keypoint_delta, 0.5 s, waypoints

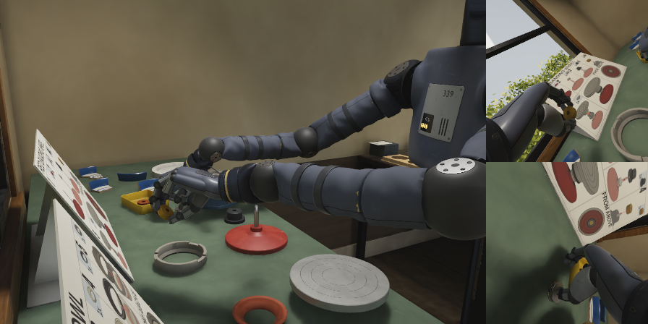R -212 414 1095, -19 89 41, -91 0 -42, 49, tips 13 15 124, 24 79 125, 6 79 125, -10 40 66, -22 39 60. L -149 281 733, -66 74 9, 69 65 -32, 22, tips 15 -27 124, 24 -64 125, 6 -64 126, -10 -43 56, -22 -42 51. Base. Camera 434, 0 24 97, 100 0 0

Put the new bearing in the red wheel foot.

R497503463505499502497499498t504499501m500500500r500500500l500500500 L499500500491491505511511495t502482495i498510497m500505498r500500500l500500500 B500500500
